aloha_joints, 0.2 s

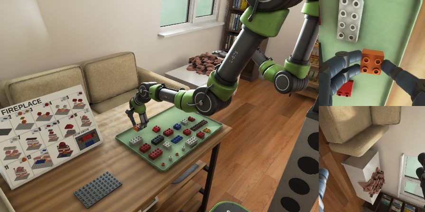R joints 25 -6 115 0 -89 -13, 538 -410 270, 84 -23 -50, 51 -4 86, 126, tips 0 -75 146, 12 74 147, -12 74 147. L joints -5 13 66 -11 -41 -164, 604 191 60, 0 0 -100, 99 10 0, 25, tips 0 21 144, 12 -21 146, -12 -22 146. Torso joints 747. Base. Camera -146 858 751, 58 -64 -50, -72 -69 4
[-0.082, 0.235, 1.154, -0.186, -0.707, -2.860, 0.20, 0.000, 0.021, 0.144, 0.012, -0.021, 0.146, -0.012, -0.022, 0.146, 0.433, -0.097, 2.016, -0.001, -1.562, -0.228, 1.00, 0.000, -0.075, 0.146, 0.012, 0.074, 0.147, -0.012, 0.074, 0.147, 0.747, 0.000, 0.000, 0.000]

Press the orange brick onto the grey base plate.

[-0.082, 0.236, 1.153, -0.185, -0.708, -2.860, 0.08, 0.000, -0.002, 0.135, 0.012, -0.001, 0.139, -0.012, -0.002, 0.139, 0.433, -0.097, 2.016, -0.001, -1.562, -0.228, 1.00, 0.000, -0.075, 0.146, 0.012, 0.074, 0.147, -0.012, 0.074, 0.147, 0.747, 0.000, 0.000, 0.000]
